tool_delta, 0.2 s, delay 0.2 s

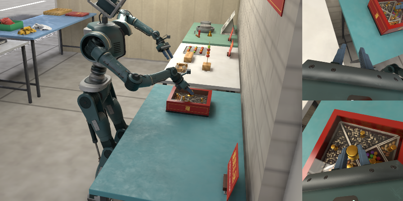R 285 799 1953, 67 71 22, 32 0 -95, 28. L 166 701 2408, 53 70 -47, -66 0 -75, 36. Base. Camera 903, 1 41 91, 100 -3 0

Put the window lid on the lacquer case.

R499500501500500500526 L500500500
